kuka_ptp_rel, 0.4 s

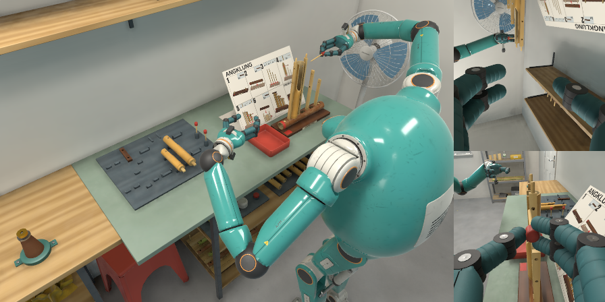R joints 98 87 -112 70 17 89 160, 474 -338 330, 7 99 -15, 100 -7 1, 4, tips 0 -11 145, 12 10 147, -12 10 147. L joints 5 50 18 125 124 -55 -140, 372 209 295, 37 -93 -1, 93 37 0, 48, tips 0 33 145, 12 -32 147, -12 -32 146. Torso joints 482. Base. Camera -299 833 961, 59 -47 -66, -64 -77 -2

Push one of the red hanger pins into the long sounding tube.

R: PTP_REL {A1 1.31, A2 -0.46, A3 -1.34, A4 1.44, A5 0.24, A6 -2.56, A7 0.29}
R: GRIP(0.1)
L: GRIP(48.2)
